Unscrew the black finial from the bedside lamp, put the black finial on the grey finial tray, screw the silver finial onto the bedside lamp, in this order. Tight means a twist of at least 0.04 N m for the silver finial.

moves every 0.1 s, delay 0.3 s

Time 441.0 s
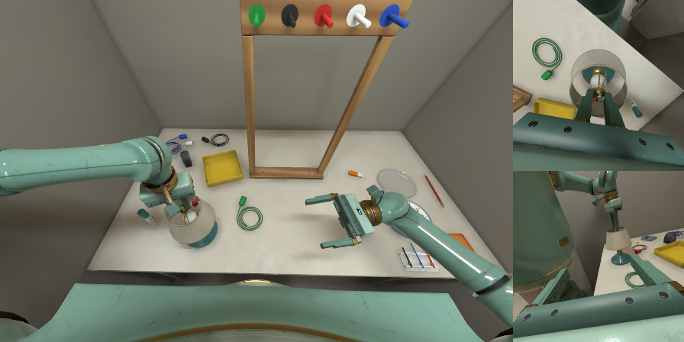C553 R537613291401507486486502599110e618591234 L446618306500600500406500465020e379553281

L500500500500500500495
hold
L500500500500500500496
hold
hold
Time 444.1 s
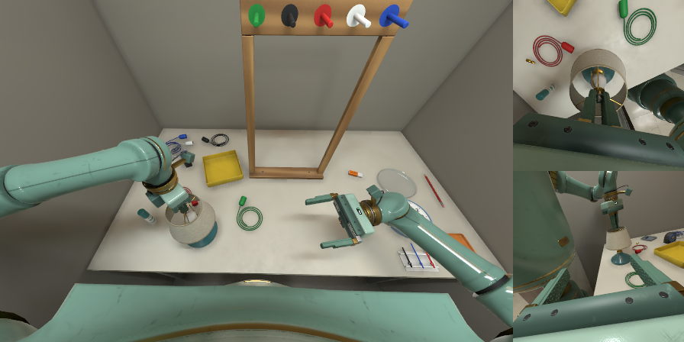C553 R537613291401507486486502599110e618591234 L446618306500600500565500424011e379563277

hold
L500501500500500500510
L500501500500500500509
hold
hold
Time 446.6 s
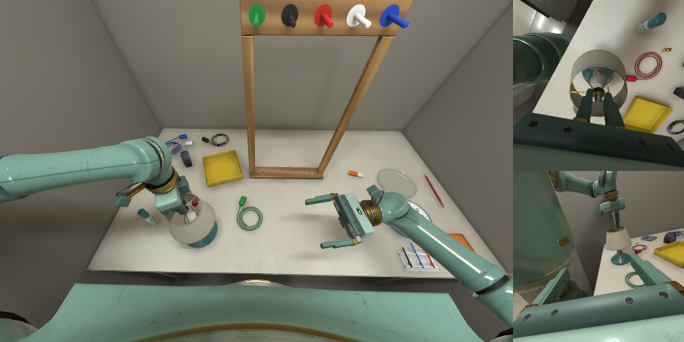C553 R537613291401507486486502599110e618591234 L446618306499600500453500588020e379556280

L500499500500444500500
L500499500500445501500
L500499500500457501500
L500500499500479500500
hold
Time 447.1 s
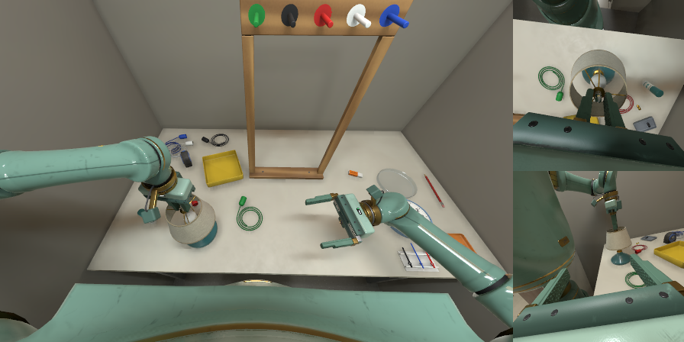C553 R537613291401507486486502599110e618591234 L446618306500600500400500504020e379553280

hold
L500499500500500500494
hold
L500500500500500500495
L500500500
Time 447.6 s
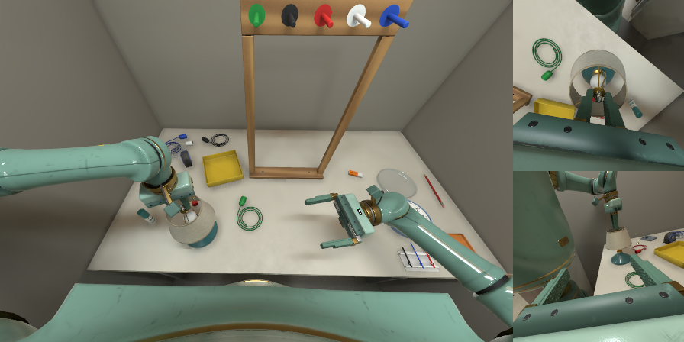C553 R537613291401507486486502599110e618591234 L446618305500600500406500466020e379552281

L500500500500500500496
hold
L500500500500512500500
L500501500500534500500
L500501500500550499500
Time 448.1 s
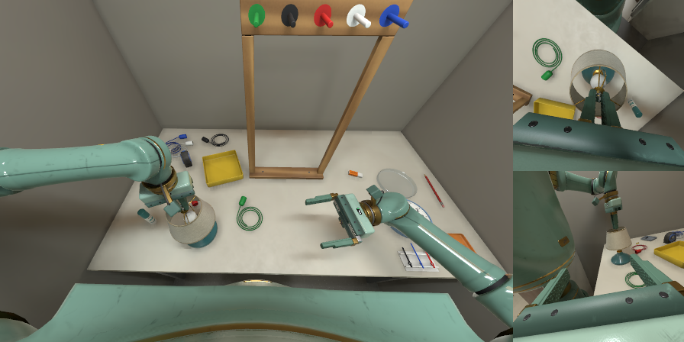C553 R537613291401507486486502599110e618591234 L446617306500600500406500465011e379552281

L500502500500555499500
L500502500500555499500
L500502500500555500500
L500502500500555500500
L500502500500555499500
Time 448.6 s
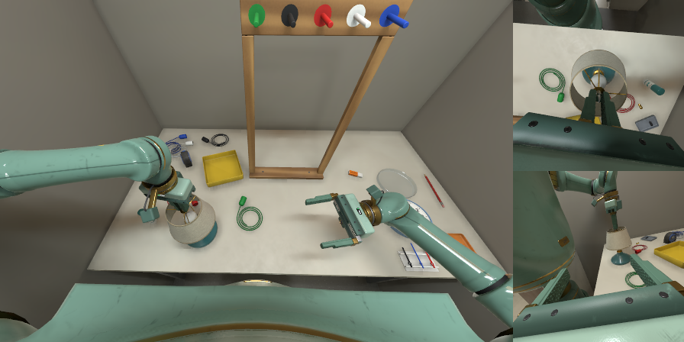C553 R537613291401507486486502599110e618591234 L446618306500600500404500528011e379554281

L500502500500556499500
L500502500501555499500e500509496
L500502500501555500500
L500502500500555500500
L500502500500556500500
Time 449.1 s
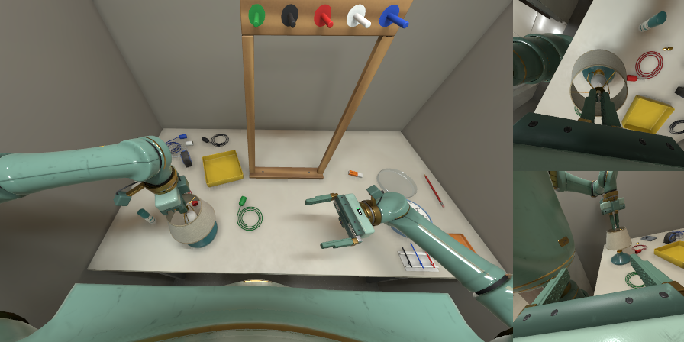C553 R537613291401507486486502599110e618591234 L446618306500600500473500596011e379556280

L500501500500555499500
L500501500500555499500
L500501500500555499500
L500501500500543500500
L500501500500522500500
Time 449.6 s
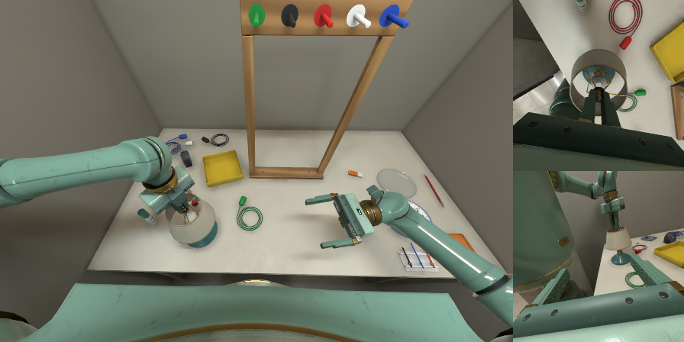C553 R537613291401507486486502599110e618591234 L446618306500600500568500573011e379559279

hold
hold
hold
L500501501500518500500
L500501501500537499500
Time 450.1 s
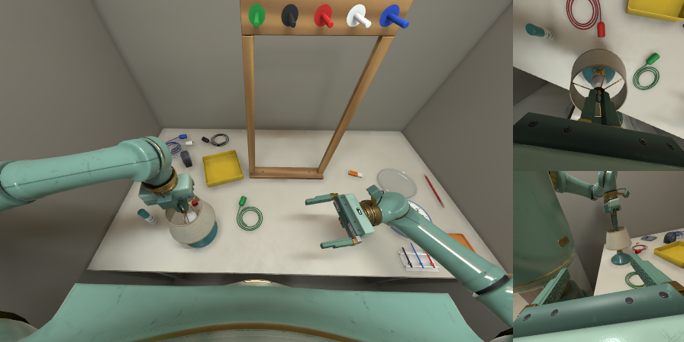C553 R537613291401507486486502599110e618591234 L446618305500600500598500522011e379560278

L500502500500545499500
L500502500501545499500
L500501500500545500500
L500501500500544500500
L500500500500483500500
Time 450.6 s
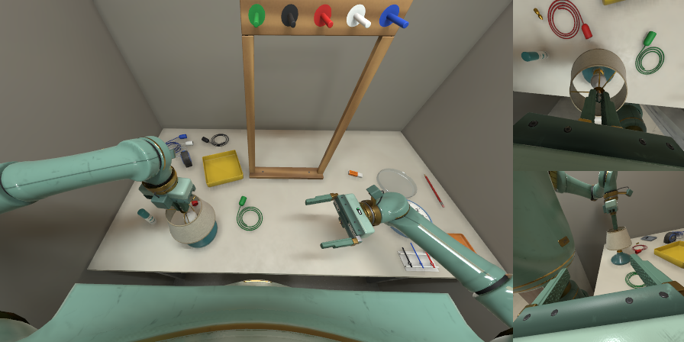C553 R537613291401507486486502599110e618591234 L446618306500600500598500479011e379561278

hold
hold
hold
hold
L500500500500517500500
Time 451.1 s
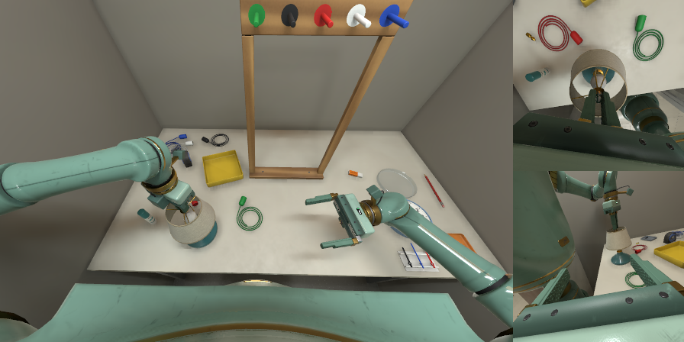C553 R537613291401507486486502599110e618591234 L446618306500600500592500461011e379561278

L500500500500535500500
L500500500500542499500
L500500500500540499500
L500500500500525500504
L499500500500509500500
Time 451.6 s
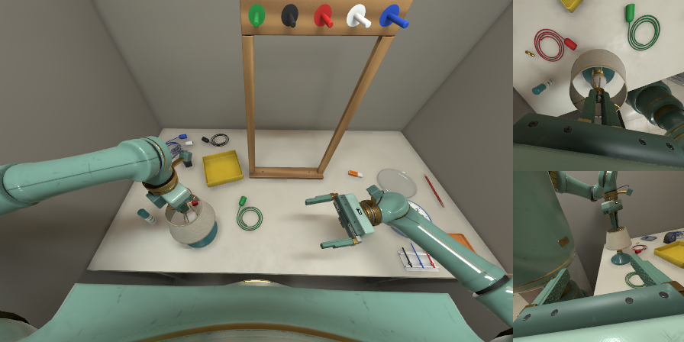C553 R537613291401507486486502599110e618591234 L446618306499600500575500434011e379562278

hold
hold
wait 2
L500500500500500500510
L500500500500500500509
hold
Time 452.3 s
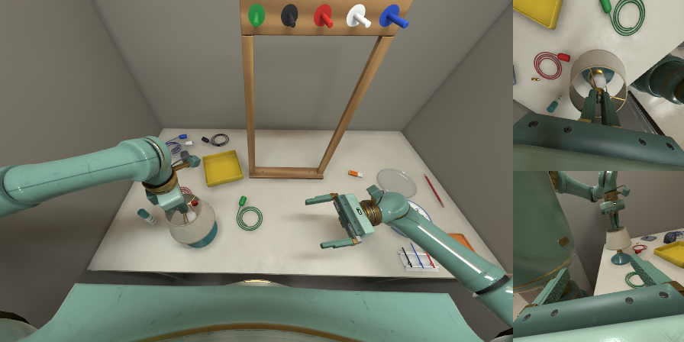C553 R537613291401507486486502599110e618591234 L446618306500600500552500415011e379563277

L500500499
L500493499500500500517
L500479499
L500467500500500500540
L500461500500500500533
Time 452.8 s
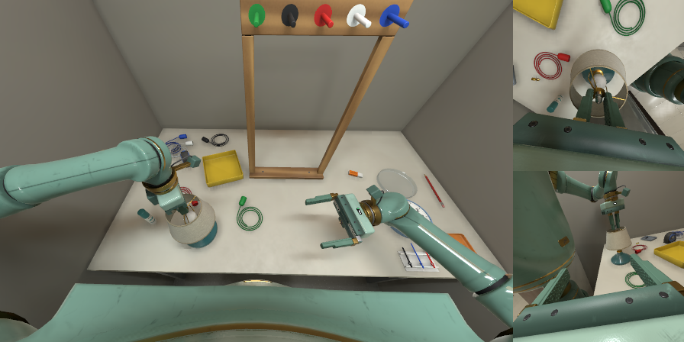C553 R537613291401507486486502599110e618591234 L446618305500600500552500415020e379563277

L499463500500500500528
L499470500
L500480500
hold
L500498500
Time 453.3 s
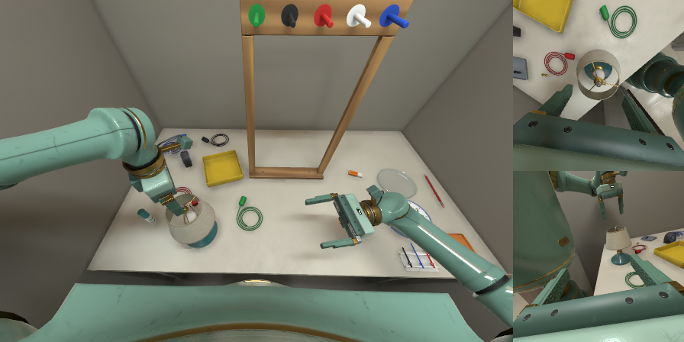C553 R537613291401507486486502599110e618591234 L446600305500600501552500415090e378554280

hold
hold
hold
hold
hold
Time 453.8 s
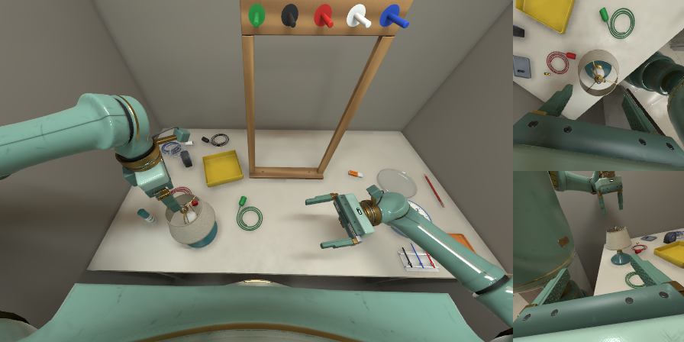C553 R537613291401507486486502599110e618591234 L446597305500600500552500415090e378550281

hold
hold
hold
hold
hold
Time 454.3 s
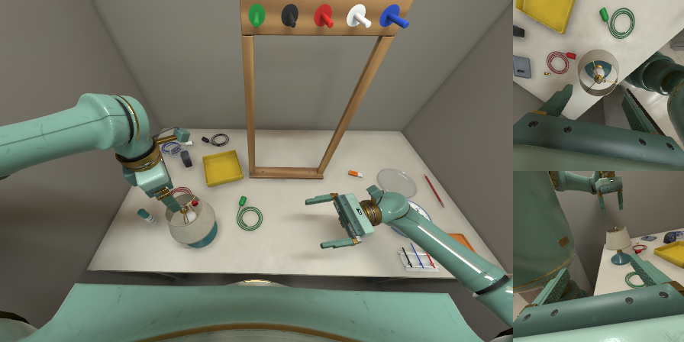C553 R537613291401507486486502599110e618591234 L446597306500600500552500415090e378551281

done
